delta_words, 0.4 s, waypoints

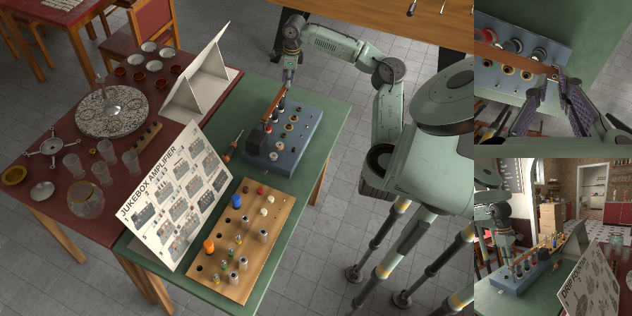R 187 1023 1171, 0 100 0, 14 0 99, 18. Base. Camera 1189, -1 79 61, 100 2 0

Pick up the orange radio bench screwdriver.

R left 78 up 15 near 74 tipaway 1 ccw 24 tipright 2 open 32 B500500500
